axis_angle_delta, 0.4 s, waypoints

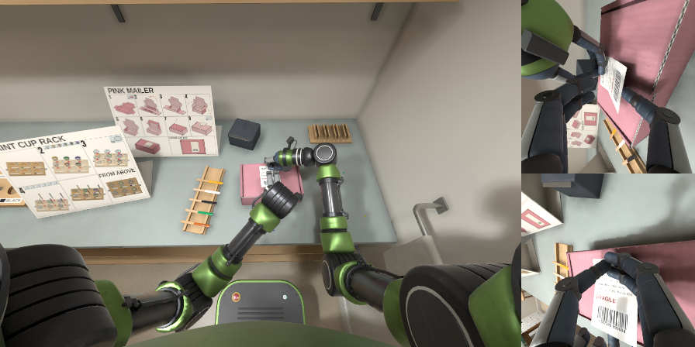R 582 -39 92, 31 49 -81, 5 -86 -50, 0, tips 0 -5 145, 12 4 146, -12 4 145. L 489 -42 117, 85 5 -53, -53 -3 -85, 37, tips 0 27 145, 12 -26 146, -12 -27 147. Base. Head 0 58. Camera 101 -1 800, 53 0 -85, 0 -100 0

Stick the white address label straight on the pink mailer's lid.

right position: 0.0 0.1 -0.2; rotation: -0.26 0.93 -0.25 0.1; thumb: 0.0 0.2 -0.1; index: 0.0 -0.2 -0.1; middle: 0.0 0.2 0.0
left position: -0.7 -0.1 -0.3; rotation: -0.50 -0.68 0.53 0.1; gripper: 3.8; thumb: 0.0 0.1 0.1; index: 0.0 0.0 0.0; middle: 0.0 0.0 0.0
base: 0.0 0.0 0.0
